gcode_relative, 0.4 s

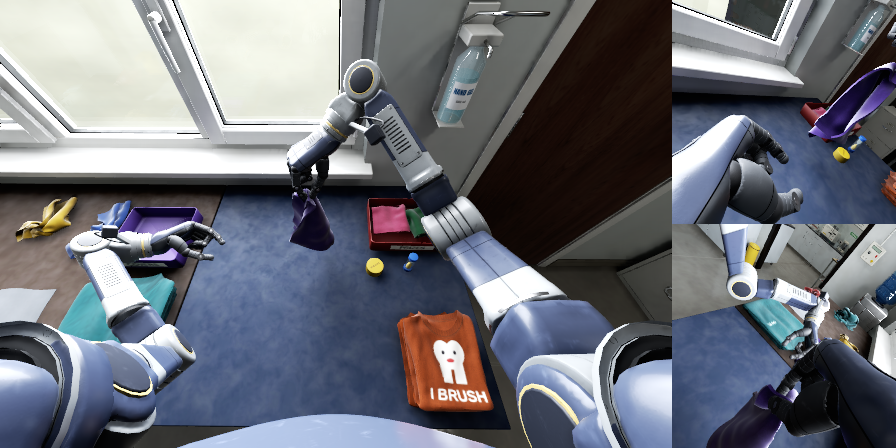R 473 62 358, -13 7 -99, -36 92 12, 0, tips 20 40 123, 16 55 124, 7 45 63, -10 43 56, -22 42 51. L 421 321 202, -27 -85 -46, -95 30 0, 19, tips 15 -23 124, 15 -71 126, 6 -43 74, -10 -40 66, -21 -39 60. Base. Head 0 54. Camera 107 2 754, 58 0 -81, 0 -100 0

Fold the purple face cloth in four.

G4 P0
